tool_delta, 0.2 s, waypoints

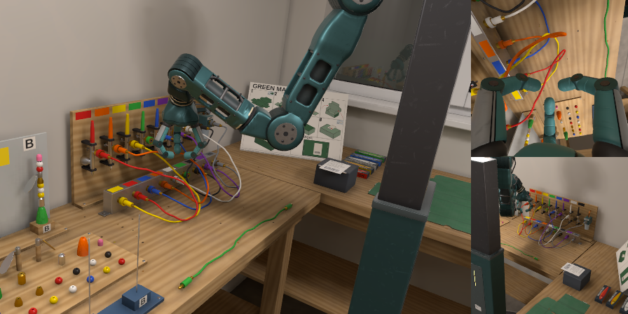R -110 377 1055, 1 100 1, 21 0 -98, 31, tips 0 -24 136, 21 12 137, -20 12 136. Base. Camera 1403, 3 32 95, 99 -10 0

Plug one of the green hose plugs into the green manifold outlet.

R561490510501502510499t500500500i500500500m500500500 B500500500
